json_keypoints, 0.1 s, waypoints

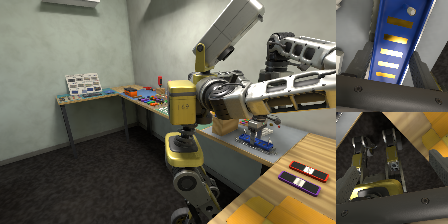R 240 -160 310, 0 0 -100, 0 -100 0, 110. L 351 59 32, 0 0 -100, -84 -55 0, 56. Base. Camera -160 -718 498, 4 94 -33, 100 -6 -4
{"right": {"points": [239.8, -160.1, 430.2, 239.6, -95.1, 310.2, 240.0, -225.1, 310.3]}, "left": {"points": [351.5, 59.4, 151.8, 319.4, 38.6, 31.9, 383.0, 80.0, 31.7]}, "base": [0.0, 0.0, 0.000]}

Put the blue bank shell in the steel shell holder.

{"right": {"points": [239.3, -159.0, 430.5, 239.6, -94.1, 310.4, 238.9, -224.1, 310.5]}, "left": {"points": [351.2, 59.8, 141.2, 321.6, 40.2, 21.3, 380.7, 79.3, 21.2]}, "base": [-0.2, 0.0, 0.000]}
